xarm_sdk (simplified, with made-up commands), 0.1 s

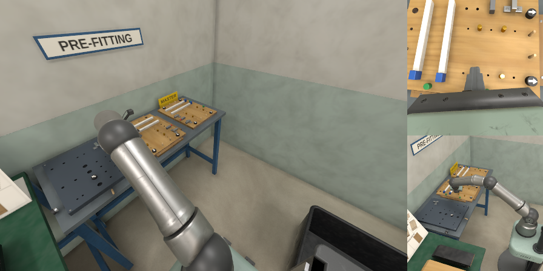R 717 -219 38, 9 -54 -83, -99 -17 0, 0. Base. Camera -14 83 609, 49 -60 -63, -78 -63 0
arm.set_servo_cartesian([716.6, -218.6, 37.8, 179.9, -33.4, -80.2])
arm.set_gripper_position(0)
base.move(0.0, 0.0, 0.0)

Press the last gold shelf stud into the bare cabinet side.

arm.set_servo_cartesian([718.1, -223.3, 33.1, 180.1, -25.7, -80.3])
